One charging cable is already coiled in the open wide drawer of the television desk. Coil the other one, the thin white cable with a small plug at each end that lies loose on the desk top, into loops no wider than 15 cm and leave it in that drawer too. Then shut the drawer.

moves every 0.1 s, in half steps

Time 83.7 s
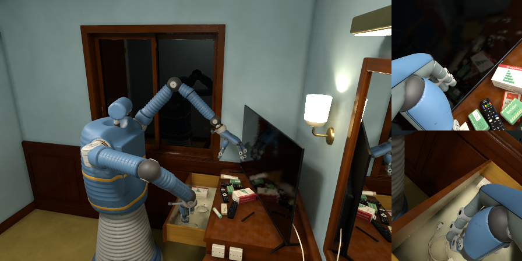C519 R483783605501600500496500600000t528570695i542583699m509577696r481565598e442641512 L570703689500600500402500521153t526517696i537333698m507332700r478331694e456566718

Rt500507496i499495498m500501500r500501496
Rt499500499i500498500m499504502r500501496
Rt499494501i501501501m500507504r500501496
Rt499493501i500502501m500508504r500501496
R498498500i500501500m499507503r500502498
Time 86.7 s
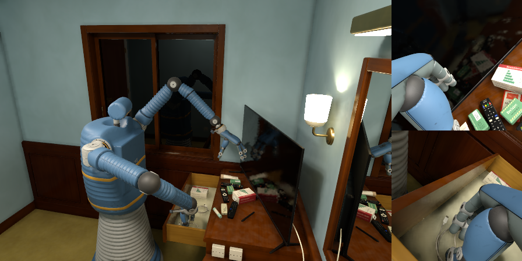C519 R485797605500600500490500600037t528543698i542608700m511604699r481564606e442657511 L570703689500600500402500521153t526517696i537333698m507332700r478331694e456566718

R525506502500454498500t498487500
R527506502500454498500
R525506502500450498500t499516498i499495499m499494498r500500499
R518506500500428498500t501538491i498483496m499486494r500500496
R508506500500402498500t503553483i497473493m499479491r500500495
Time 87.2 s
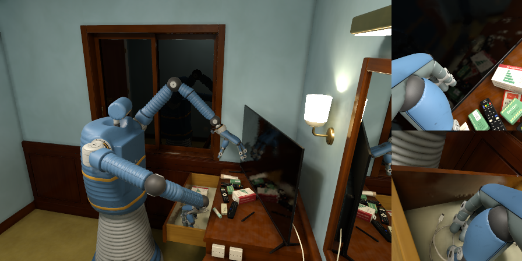C519 R490798605500600501448499586012t528560693i541602697m510594695r481564604e447666521 L570703689500600500402500521153t526517696i537333698m507332700r478331694e456566718

R500504502500382498500t504541484m499484493r500500495
R498498502497376497500t498475508i502508504m501514506r500500504
R498496500495374497500i502512505
R498498498493374497500i502512504
R497504497493374497500t498482504i501509502m500508502
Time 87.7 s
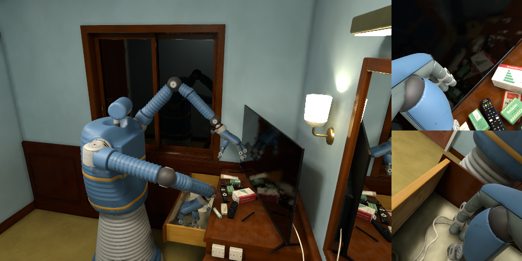C519 R490797606500600502401500517021t528554696i541602699m511600698r481564606e458670549 L570703690500600500402500521153t526517696i537333698m507332700r478331694e456566717

R499506496495374497500t498485503i501506501m500507502e527488625
R500506498496374499500t497486503i501504501m500507502
R500506500496374499500t496488502m500501500
R498508502496374499500t495489502m500499500
R497508503496374501500t494485502i500505501m500503500 L498496498
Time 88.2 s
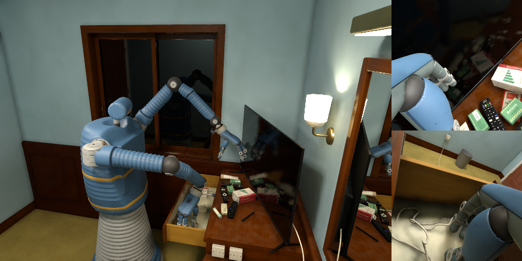C519 R491797605502600501437502423038t530543698i542608700m511606699r481564607e462662567 L570703689500600500402500521153t526517696i537333698m507332700r478331694e456566717

R495508503496374501500t494480500i500511500m500509500
R493508504497374503500t492480500i500512500
R491508504497374503500t492482500
R491508504497374503500t492488500i500505500
R488508503495374503500t495499500i500500499m500499500
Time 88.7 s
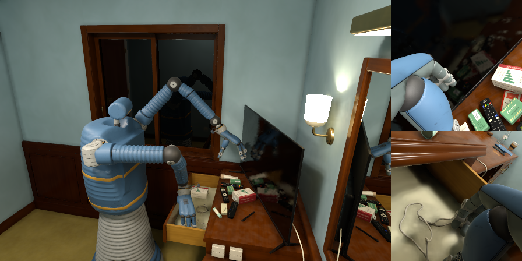C519 R492797606502600502528501404067t528525698i542621700m511615699r481564607e463647572 L570703690499600500402500521153t526517696i537333698m507332700r478331694e456566717

R488508501494374501500t498518498i499491499m500494499r500500497
R487506497494380501500t500537493i498482497m500487496r500500495 L498496498
R488506492494386499500t501551486i498476495m499480493e495454497
R491506490494392499500t500544486i498481495m499482494r500500495e494462493 L498496498
R495502495496396499500t497481505i502508503m500510504r500500499
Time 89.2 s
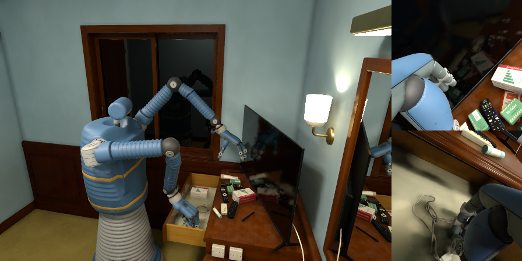C519 R491798606500600501589500455000t530574687i540596695m510595693r481565601e462635571 L570703689500600500402500522153t526517696i537333698m507332700r478331694e456566717

R495496497498398498500t496461511i502519505m501520507r500500505
R493496497498400500500i502521505 L496496501
R493502497500402500500t499481503i502517502m500508501
R491504496500404500500t498488501i501510501m500503500
R491506496500406500500t498491501
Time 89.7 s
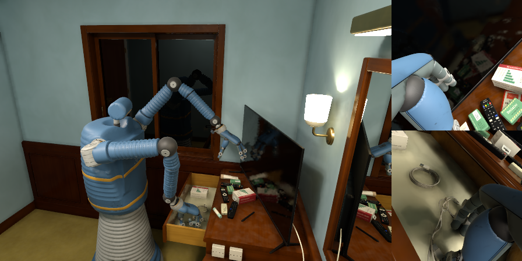C519 R491797607501600500593499537057t528535698i542620700m511615700r481565606e459629557 L570703690500600500402500521153t526517696i537333698m507332700r478331694e456566718

R492506492500408500500e475526381
R492506494500416500500i501499500m500499500e468542370
R492506492500424500500t499509499i500496499m500496499r500500499
R490506494502428500500t500523496i499488498m500491498r500501496
R492506494502430500500t502536492i498482497m500486496r500500495
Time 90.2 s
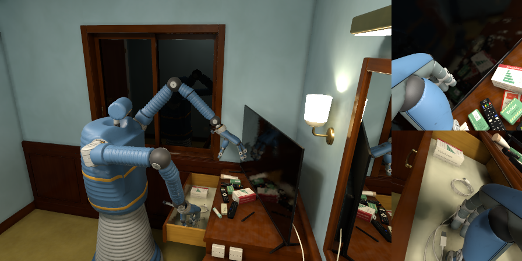C519 R490797608500600500553500585041t527546696i541615699m511609698r481565603e453634532 L570703689500600500402500521153t526517696i537333698m507332700r478331694e456566718

R498506490502434498500t502527493r500500495e423646345
R500504484500446498500t499484503i501502501m500507502r500499504e430640381
R498502484502466498500t498472506i502510502m500513503e448604424
Rt498475505i502511503
Ri501509502m500504501 L498496500
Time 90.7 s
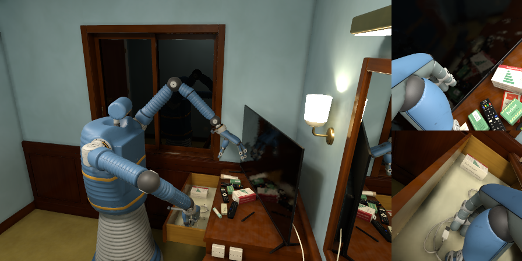C519 R490797605500600500524500597051t527537697i542614700m511614699r481564606e441655510 L570703689500600500402500522153t526517696i537333698m507332700r478331694e456566718

Rt500495501 L496498501
Rt500496501
R496506499t500496501i501505501
Rt500496501
hold
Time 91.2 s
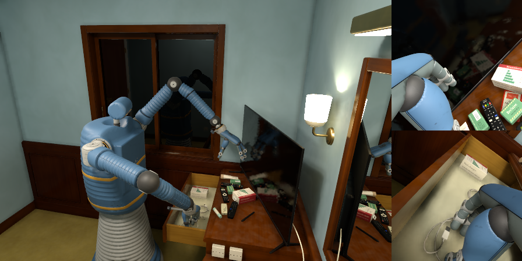C519 R490797606500600500524500597054t527536698i542617700m511615700r481564606e441655510 L570703689500600500402500521153t526517696i537333698m507332700r478331694e456566718

R494506499t500506500i500492500m500492500
R494502499t500506499i499495499m500497499
R494500499t502526494i498485497m500489497r500501497
R496494499t504544486i497478494m499482493r500500495
R496484501t505545483i497477493m499479492
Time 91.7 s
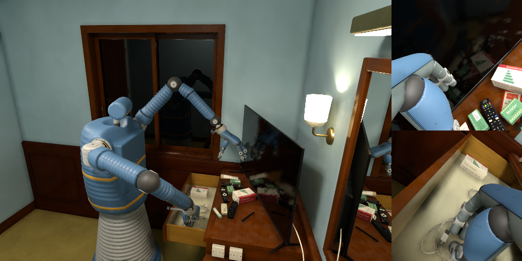C519 R490797606500600500524500597002t529569689i540597696m510597695r481565603e441655510 L570703689500600500402500521153t526517696i537333698m507332700r478331694e456566718

R498472500500500500500t503530488i498482495m499484494r500500495
R498460500t502514495i499488497m500490498r500500495
R498446500t497470512i502512505m501513508r500500506
R498452500t497469511i502509504
R498468500
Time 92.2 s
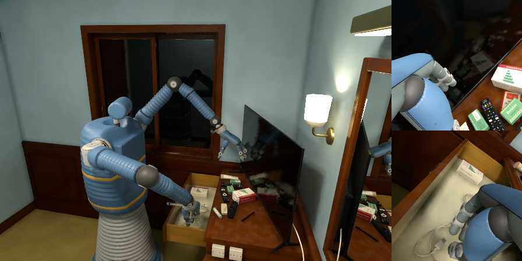C519 R490788606501600500524500597023t527553697i541602700m511601699r481564606e440648509 L570703689500600500402500521153t526517696i537333698m507332700r478331694e456566718

hold
hold
hold
R498496500
R500488500
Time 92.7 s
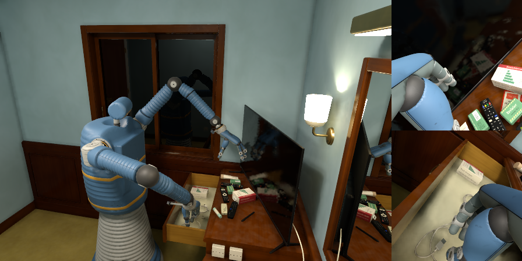C519 R490788606500600500524500597030t526547698i542603700m511603699r481564607e440647509 L570703689500600500402500521153t526517696i537333698m507332700r478331694e456566718

R502474500
R508454498
R512434497
R518416496
R521402495
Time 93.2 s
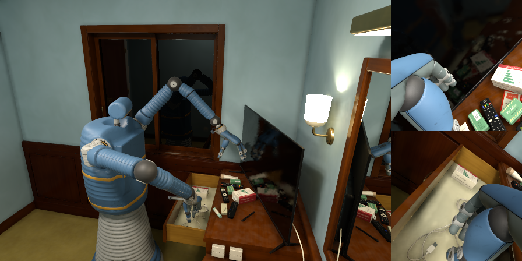C519 R493775605501600500524500597030t526547698i542603700m511603699r481564607e439640507 L570703689500600500402500521153t526517696i537333698m507332700r478331694e456566718

R524396497
R522400497
R518414496
R514430497
R510452498
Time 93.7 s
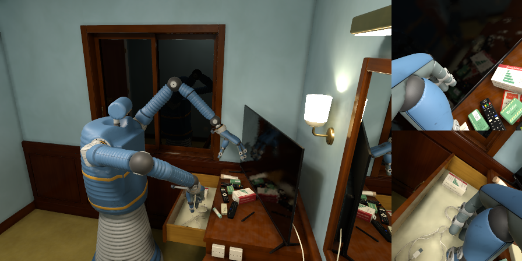C519 R497757604501600500524500597030t526547698i542603700m511603699r481564607e435628505 L570703689500600500402500521153t526517696i537333698m507332700r478331694e456566718

R504474499
hold
hold
hold
Rt500498501i500503501
Rt499487503i498517504m499491494
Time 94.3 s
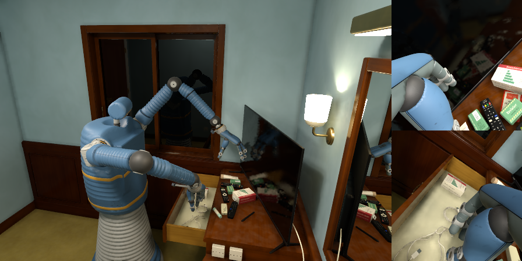C519 R498754604500600500524500597032t526546698i542605700m511603699r481564607e434627505 L570703689500600500402500521153t526517696i537333698m507332700r478331694e456566718

Rt500465504i494539504m498471466
Rt501452501i489551499m499471442
Rt501450495i491544494m502482439
Ri491525493m502495457
Rm500499480
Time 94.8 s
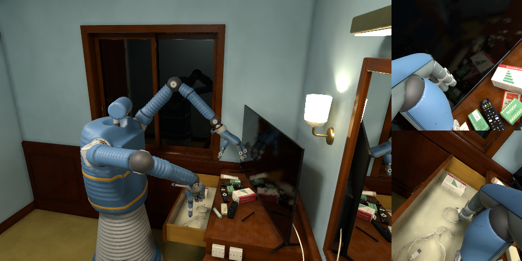C519 R498754604500600500524500597105t527485697i529661700m511570625r481564607e434627505 L570703689500600500402500521153t526517696i537333698m507332700r478331694e456566718

Rm500499491
hold
hold
hold
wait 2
R494492501496508509500t500514502i499493500 L489496505500512500500
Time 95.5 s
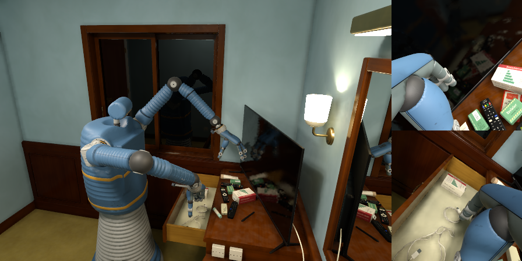C519 R498754604500600500524500597106t527483696i527660700m511570620r481564607e435627505 L570703689500600500402500522153t526517696i537333698m507332700r478331694e456566718

R491488504493518516500t500518502i499489500e519480530 L482496510500526500500
R490482509489526523500 L474496520500536500500
R488482511487530525500t500510500i500490500 L472498523498540500500
R488482511485532526500t500510500i500489500 L470498523498542500500
R487484507483534526500t500511500i500489500 L472496521498542500500
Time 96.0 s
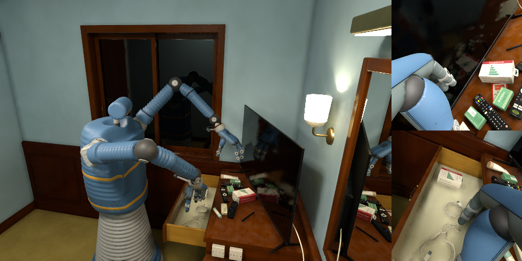C519 R495752606481598494543514589073t527506698i526641700m511570620r481564607e439617515 L565703693500600501412499548153t526517696i537333698m507332700r478331694e456569740

R487486505483534524500t500510500i500490500 L473494518498540500500
R485488506483534522500t500509500i500489500 L477494516498536500500
R485492506482534521500t500509500i500489500 L482496510498524500500
R483496506480536519500t500509500i500489497
R485500506479536517500t500509499i502488488
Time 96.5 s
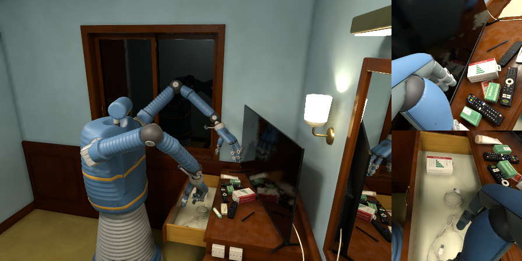C519 R491750607461592489562535571050t527521698i527623698m511570620r481564607e443603532 L561703696500600500424500565153t526517696i537333698m507332700r478331694e456577759

R484506504478536513500t500509495i503488482
R486510503478536511500t501509490i503489483
R486512503477536509500t502509484i503490490
R488512503477536507500t501505490i502491497
R490514502477536505500t500502494i500497499
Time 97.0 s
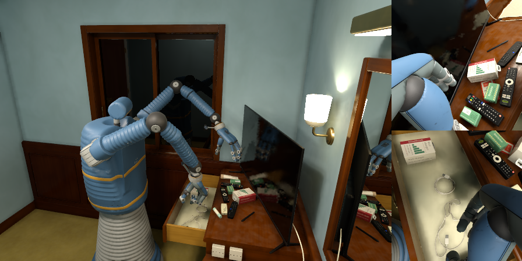C519 R488753608449585488575550544027t529534683i531605679m511570620r481564607e445594555 L561703696500600500424500565153t526517696i537333698m507332700r478331694e456577759

R492514502476538501500t500510492i500497500
R492514500475538498500t501511493
R492514500474538496500t501510495
R492514500476536493500t501502500i501492497m500500498r500500498
R494514501477536489500t500502500i500499500m500501500r501500500e487500632
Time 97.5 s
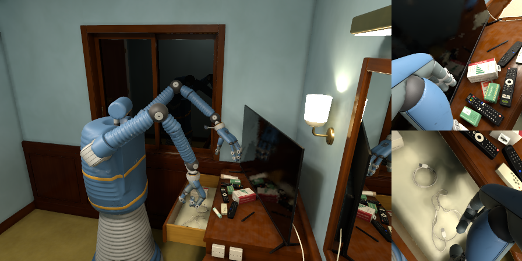C519 R486756608447584489583554510014t529545677i532600677m511570618r481564606e444588583 L561703696500600500424500565153t526517696i537333698m507332700r478331694e456577759

R492514500476534487500m500500501e485506622
R494512499478530485500r500500501e483508606
R494510499482526486500e491512576
R494508499484524485500e497512540
R494510499486522485500e505512513
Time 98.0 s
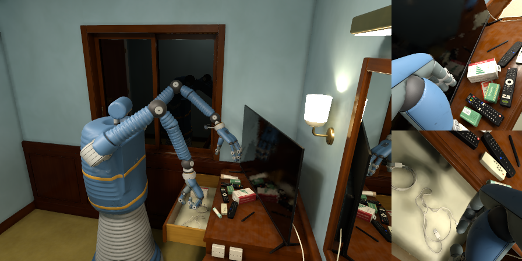C519 R486759608453587488588545484014t529547676i531603679m511570620r482564607e440588604 L561703696500600500424500565153t526517696i537333698m507332700r478331694e456577759

R492510500488522482500e508514500
R494510499489522480500e511514493
R494508499491524477500e512514489
R493508497492524475500e515516486
R494508499494522475500e517518486
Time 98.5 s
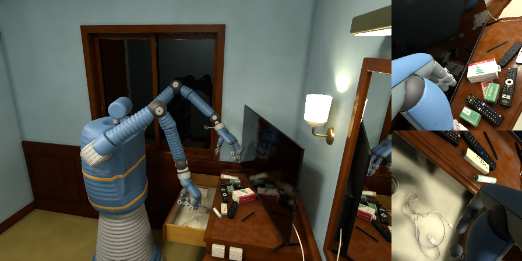C519 R486762608467594488589527463014t529547676i531603679m511570620r482564607e439588607 L561703696500600500424500565153t526517696i537333698m507332700r478331694e456577759

R492510500496520474500e519520485
R492510500499518476500e520522481
R492508500501516477500e523524476
R493506497502512481500e523522474
R493506497503508485500e521522475
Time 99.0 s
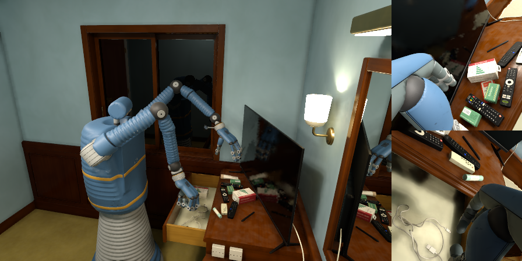C519 R486765608483598491587511452014t529547676i531603679m511570620r482564607e442591604 L561703696500600500424500565153t526517696i537333698m507332700r478331694e456577759

R493518497502506489500e529534467
R495530495501502494500e539550454
R493544495501500494500e547564446
R492552494501500494500e549574446
R492556494500500492500e549582444
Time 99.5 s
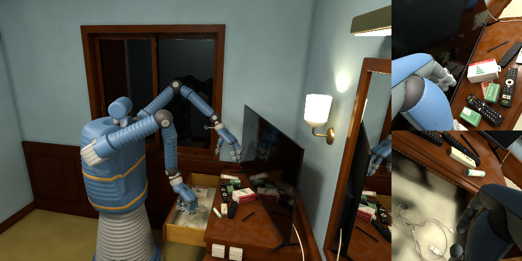C519 R485773607489599491587506451014t529547676i531603679m511570620r482564607e449600595 L561703696500600500424500565153t526517696i537333698m507332700r478331694e456577759

R492556494500500492500e545586445
R492554494500498492500e540586444
R492550494e535584445
R493542495501500494500e528574451
R495534495501500494500e521564465
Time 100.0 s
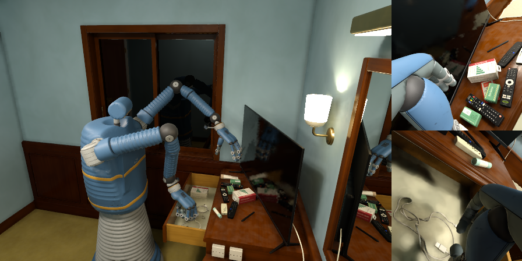C519 R485785606494599490588501452014t529547676i531603679m511570620r482564607e458618584 L561703696500600500424500565153t526517696i537333698m507332700r478331694e456577759

R495522497e513542476
hold
hold
hold
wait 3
L495492497
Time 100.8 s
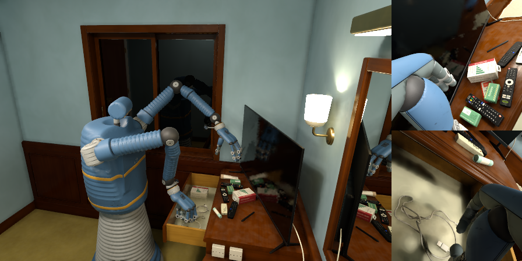C519 R484787606495599491588500452014t529547676i531603679m511570620r482564607e459622581 L561703696500600500424500565153t526517696i537333698m507332700r478331694e456577759

hold
hold
hold
hold
R503514505t500503499i500498499m500500499r500500499e508530482
R509530510t501509497i501492497m500500496r500501496e513558466
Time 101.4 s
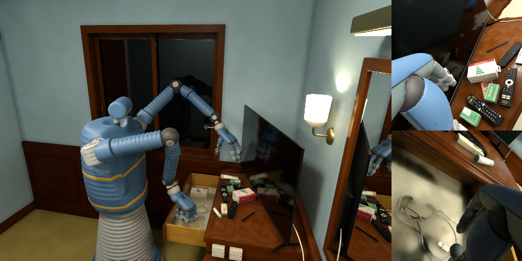C519 R485788607495599490588500452012t529548676i531602678m511570619r482565606e460623581 L561702696500600500424500565153t526517696i537333698m507332700r478331694e456576759

R511546514t501504499i501496499m500500499r500500499e516582455
R511550512t501509497i501491497m500500497r500500497e513586460
R506550509t499497502i499503502m500500503r500500503e510576473
R503546503r500500502
R498538502
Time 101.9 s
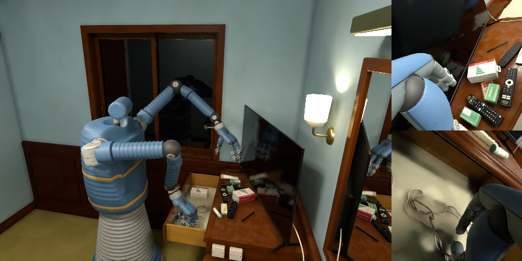C519 R487800609494599490588500452008t529551676i532600678m511570620r482565606e462639574 L561702696500600500424500565153t526517696i537333698m507332700r478331694e456576759

R498528500
R498516498t500499500
hold
hold
Ri500502501
Rt501500500
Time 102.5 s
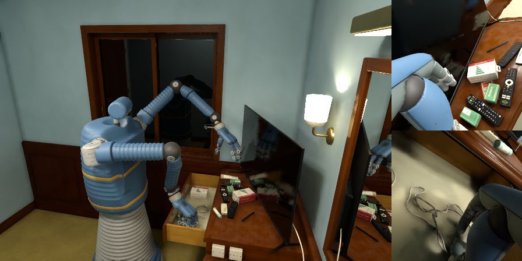C519 R487802609495599491588500452009t529549676i532600678m511570620r482565606e463643575 L561702696500600500424500565153t526517696i537333698m507332700r478331694e456576759

hold
R498502498e501512485
R498504498i499503501e500524482
hold
hold
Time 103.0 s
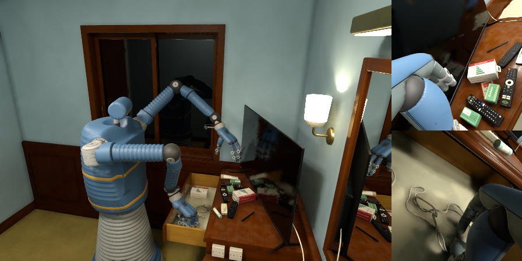C519 R487803609495599490588499452009t530549676i532599677m511570620r482565606e463645572 L561702696500600500424500565153t526517696i537333698m507332700r478331694e455577759

Ri499504503
hold
hold
R492502492i499504503
R486502485
R481502478i499504503
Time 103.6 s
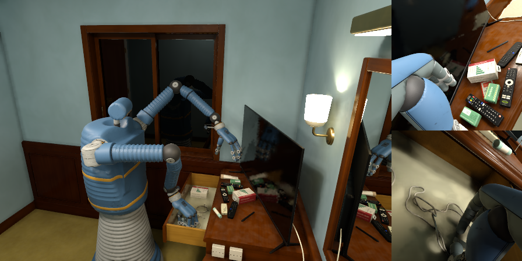C519 R487803609496599491588499452010t530549676i532600678m511570620r482565606e463645571 L561702696500600500424500565153t526517696i537333698m507332700r478331694e455577759

R478502476i499504503
R481502482
Rt500505500i500498502
R492504494i500495500
Ri501494500
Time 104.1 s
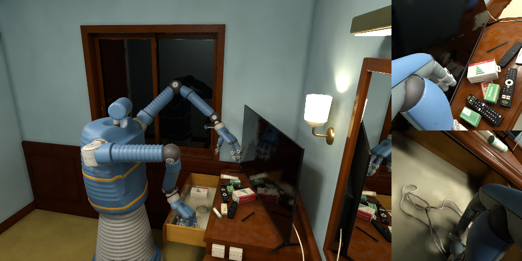C519 R485802605496600491588499452007t530552676i532600679m511570620r482565606e462644570 L561702696500600500424500565153t526517696i537333698m507332700r478331694e455577759

Rt500503500i501494500
Ri501495500
Ri500496501
R494502499500500502500t499503500i500496501
Rt499504500i500496501
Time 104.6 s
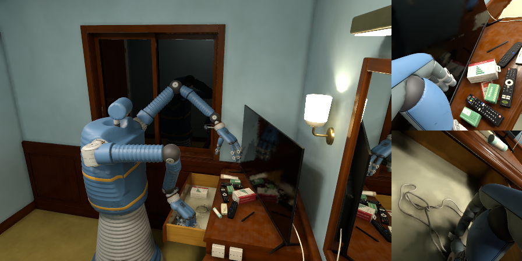C519 R485802605496599491588499452000t530556676i533592678m511570620r482565606e462644569 L561702696500600500424500565153t526517696i537333698m507332700r478331694e455577759

Rt500500499i500499500
Rt501503499i501497499m500500497r500500498
Rt501503498i501496498m500499495r500500495
Rm500499495
Rt500504499m500500495r500500495
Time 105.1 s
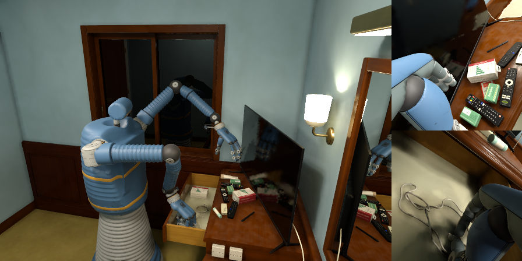C519 R485802605495599491588500452000t530557676i533591678m511569616r482565603e462644569 L561702696500600500424500565153t526517696i537333698m507332700r478331694e455577759

Ri500496499m500500495r500500495
Rm500500495
Rm500500495r500501496
R494502499m500500495r500501496
R494498499m500500495r500501496
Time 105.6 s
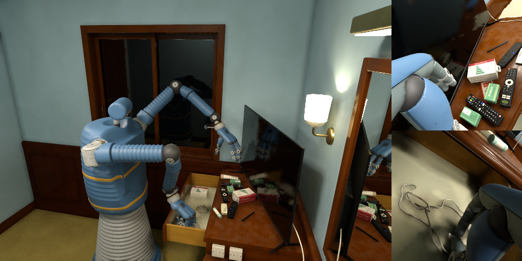C519 R485802605495599491588500452000t529557676i533591678m511569608r482566595e462644569 L561702696500600500424500565153t526517696i537333698m507332700r478331694e455577759

R494494499m500500495r500501496
R494488499
R496480499i501495498m500502497r500502498
R498474498
R500470498
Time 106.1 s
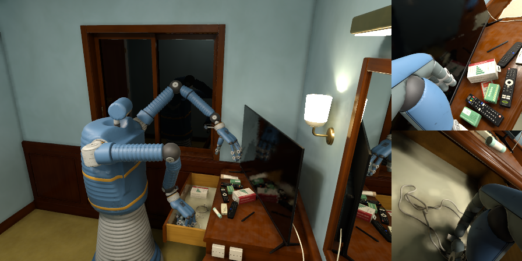C519 R484800605495599491588500452000t529557676i533591679m511571602r482568591e462642569 L561702696500600500424500565153t526517696i537333698m507332700r478331694e455577759

R500464498
R498456498
R498446500
R498440500
R498456498
